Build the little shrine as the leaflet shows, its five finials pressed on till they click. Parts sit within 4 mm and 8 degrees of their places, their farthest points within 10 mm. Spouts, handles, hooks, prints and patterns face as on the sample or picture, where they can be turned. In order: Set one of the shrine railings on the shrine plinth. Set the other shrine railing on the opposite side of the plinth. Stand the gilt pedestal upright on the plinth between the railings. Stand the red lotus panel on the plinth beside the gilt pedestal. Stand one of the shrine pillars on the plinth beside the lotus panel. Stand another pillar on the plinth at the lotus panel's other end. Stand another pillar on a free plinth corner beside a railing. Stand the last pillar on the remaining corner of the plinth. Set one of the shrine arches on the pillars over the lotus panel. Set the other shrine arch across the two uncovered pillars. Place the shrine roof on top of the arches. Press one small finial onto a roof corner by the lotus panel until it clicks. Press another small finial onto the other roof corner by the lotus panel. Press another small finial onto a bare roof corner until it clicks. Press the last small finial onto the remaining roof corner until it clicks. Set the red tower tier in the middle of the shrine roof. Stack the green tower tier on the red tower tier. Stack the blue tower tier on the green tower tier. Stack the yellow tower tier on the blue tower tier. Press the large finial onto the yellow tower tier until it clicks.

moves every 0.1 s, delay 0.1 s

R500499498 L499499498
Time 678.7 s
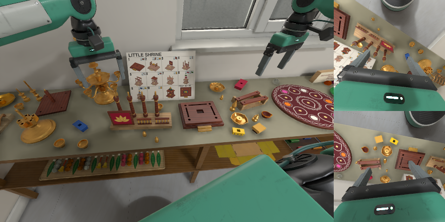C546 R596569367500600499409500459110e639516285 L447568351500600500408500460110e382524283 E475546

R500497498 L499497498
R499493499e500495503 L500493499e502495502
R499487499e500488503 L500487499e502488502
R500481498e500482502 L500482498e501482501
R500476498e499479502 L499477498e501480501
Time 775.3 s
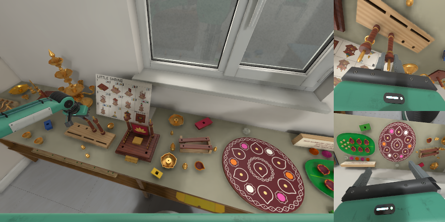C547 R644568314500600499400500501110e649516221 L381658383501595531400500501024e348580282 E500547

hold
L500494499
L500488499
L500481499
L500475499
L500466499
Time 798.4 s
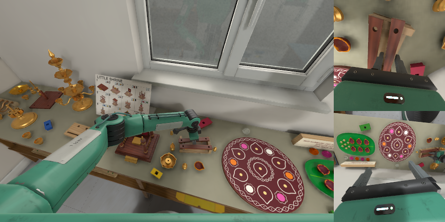C547 R644569314500600499400500501110e648516220 L540684359521598501496500600034e445604323 E500547

hold
hold
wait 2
L499493499
L499487499
L499481499
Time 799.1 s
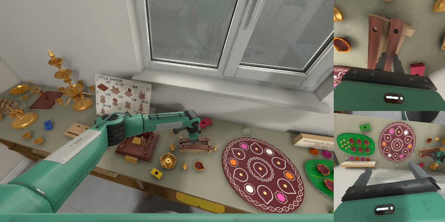C547 R644569314500600499400500501110e648516220 L540683359521598501496500600023e445603324 E500547

L498476500e496487507
L496465502e493481510
L491458505500501500500e488479510
L482457511500503500500e482479509
L471462518500504500500e477480508
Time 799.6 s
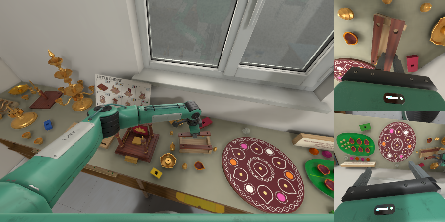C547 R644568314500600499400500501110e648516220 L538668360521598501496500600023e440595328 E500547

L463471524499504500500e474484505
L458480528499505500500e475488503
L456485528500506500500e474490501
L455487526500506500500e474491500
L452487523500505500500e471492498
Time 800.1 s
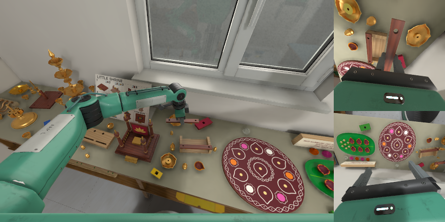C547 R644568314500600499400500501110e649516220 L519654374521598498506500600023e425587330 E500547

L450486518500505500500e469492497
L449486510500506500500e466492495
L447487505500506500500e463492492
L446486500500506500500e460492489
L447486496500506500500e460493487
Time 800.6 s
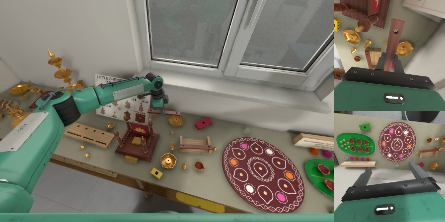C547 R644568314500600499400500501110e649516220 L492647383520598496516500599023e406582328 E500547

L447487494500505500500e461494485
L448488494500505500500e463492484
L457490495500504500500
L470493496499503500500
L485496497
